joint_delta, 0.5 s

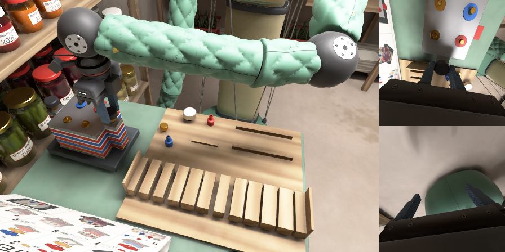R joints 23 -4 126 28 105 47 8, 267 -297 198, -36 34 -87, -87 -46 18, 110. L joints 64 5 -70 82 61 -101 162, 777 -193 1003, 0 0 -100, -100 -6 0, 34. Torso joints 817. Base. Camera 1115 158 1441, -62 -25 -74, -37 93 -1

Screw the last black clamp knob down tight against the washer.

L501501501502501498500466 B500500500
